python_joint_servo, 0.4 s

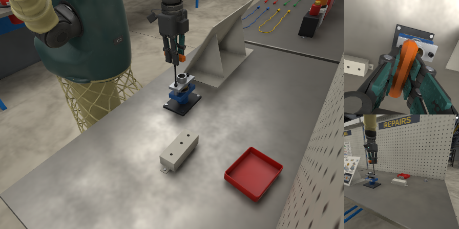R joints 153 25 35 118 -42 -59 54, 605 -115 1089, 0 0 -100, 7 100 0, 17. Torso joints 585. Base. Camera 1014 -677 1458, -46 58 -67, 82 57 -6
arm.servo_j([2.669, 0.442, 0.609, 2.063, -0.733, -1.028, 0.949])
arm.gripper.move(0.017)
torso.move(0.585)
base.move(0.000, 0.000, 0.000)

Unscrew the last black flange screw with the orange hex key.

arm.servo_j([2.786, 0.249, 0.418, 2.064, -0.473, -0.898, 1.659])
arm.gripper.move(0.000)
